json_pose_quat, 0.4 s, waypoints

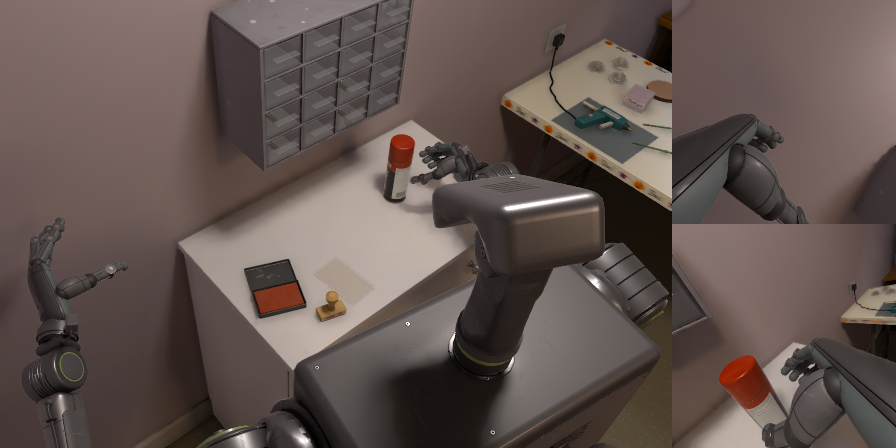R 746 -510 122, 62 52 -59, 65 -76 0, 77, tips 18 9 148, 25 105 149, 5 103 149, -15 104 145, -33 104 130. L 712 289 283, 57 -82 -9, -79 -52 -31, 114, tips 18 13 147, 25 -124 148, 5 -124 149, -15 -125 145, -33 -123 122. Camera -179 347 1209, 57 -38 -73, -51 -86 5
{"right": {"position": [0.746, -0.510, 0.122], "rotation": [0.157, -0.837, -0.306, -0.425], "gripper": 0.077, "thumb": [0.018, 0.009, 0.148], "index": [0.025, 0.105, 0.149], "middle": [0.005, 0.103, 0.149], "ring": [-0.015, 0.104, 0.145], "little": [-0.033, 0.104, 0.130]}, "left": {"position": [0.712, 0.289, 0.283], "rotation": [0.214, 0.593, -0.439, 0.641], "gripper": 0.114, "thumb": [0.018, 0.013, 0.147], "index": [0.025, -0.124, 0.148], "middle": [0.005, -0.124, 0.149], "ring": [-0.015, -0.125, 0.145], "little": [-0.033, -0.123, 0.122]}}

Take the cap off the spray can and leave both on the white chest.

{"right": {"position": [0.786, -0.477, 0.102], "rotation": [0.156, -0.838, -0.305, -0.425], "gripper": 0.068, "thumb": [0.018, 0.013, 0.148], "index": [0.025, 0.101, 0.149], "middle": [0.005, 0.098, 0.149], "ring": [-0.015, 0.098, 0.145], "little": [-0.033, 0.102, 0.130]}, "left": {"position": [0.713, 0.289, 0.283], "rotation": [0.215, 0.592, -0.439, 0.641]}}
